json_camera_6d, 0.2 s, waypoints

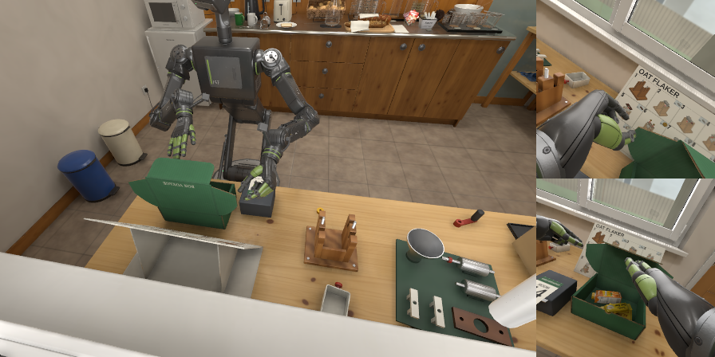R -270 -99 906, 33 87 35, -18 43 -89, 28, tips 56 104 74, 27 143 97, 3 152 104, -18 139 105, -40 123 85. L -72 45 739, -77 63 -1, -50 -61 62, 11, tips 15 -28 125, 15 -65 126, 6 -43 75, -10 -41 66, -22 -39 59. Base. Camera 756, -2 -70 -71
{"right": {"position": [-0.270, -0.099, 0.906], "rotation": [0.927, -0.231, -0.297, -0.178, 0.427, -0.887], "gripper": 0.028, "thumb": [0.056, 0.104, 0.074], "index": [0.027, 0.143, 0.097], "middle": [0.003, 0.152, 0.104], "ring": [-0.018, 0.139, 0.105], "little": [-0.040, 0.123, 0.085]}, "left": {"position": [-0.072, 0.045, 0.739], "rotation": [-0.386, -0.481, -0.787, -0.501, -0.607, 0.617], "gripper": 0.011, "thumb": [0.015, -0.028, 0.125], "index": [0.015, -0.065, 0.126], "middle": [0.006, -0.043, 0.075], "ring": [-0.010, -0.041, 0.066], "little": [-0.022, -0.039, 0.059]}, "base": [0.000, 0.000, 0.000]}

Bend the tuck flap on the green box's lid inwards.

{"right": {"position": [-0.282, -0.109, 0.909], "rotation": [0.857, -0.278, -0.434, -0.271, 0.473, -0.838], "gripper": 0.029, "thumb": [0.056, 0.104, 0.074], "index": [0.027, 0.142, 0.098], "middle": [0.004, 0.153, 0.102], "ring": [-0.018, 0.144, 0.098], "little": [-0.040, 0.122, 0.086]}, "left": {"position": [-0.082, 0.053, 0.739], "rotation": [-0.386, -0.481, -0.787, -0.502, -0.606, 0.617], "gripper": 0.011, "thumb": [0.015, -0.028, 0.125], "index": [0.015, -0.065, 0.126], "middle": [0.006, -0.043, 0.075], "ring": [-0.010, -0.041, 0.066], "little": [-0.021, -0.039, 0.059]}, "base": [0.000, 0.000, 0.000]}
